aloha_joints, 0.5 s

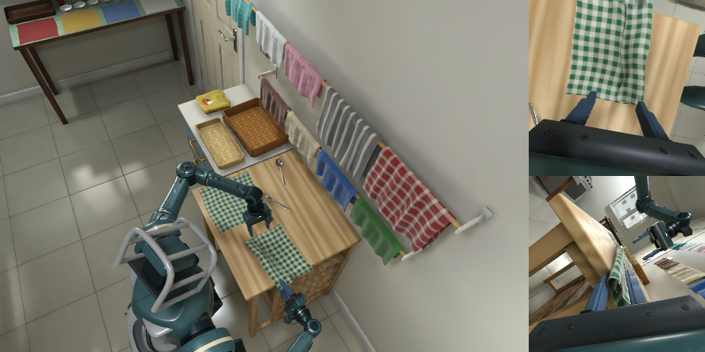R joints 22 29 -33 79 127 -75 -166, 427 -62 3, -12 99 0, 32 4 95, 30. L joints 85 52 -84 107 96 -80 -36, 448 174 89, 1 -26 -96, -100 0 -1, 70. Torso joints 297. Base. Camera 72 -460 1510, 30 50 -81, 88 -48 3
[1.478, 0.909, -1.462, 1.865, 1.673, -1.399, -0.632, 0.63, 0.390, 0.501, -0.569, 1.376, 2.213, -1.309, -2.896, 0.27, 0.297, 0.000, 0.000, 0.000]

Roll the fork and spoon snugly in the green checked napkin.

[1.478, 0.909, -1.462, 1.865, 1.673, -1.399, -0.632, 0.63, 0.390, 0.501, -0.569, 1.376, 2.213, -1.309, -2.895, 0.22, 0.297, 0.000, 0.000, 0.000]
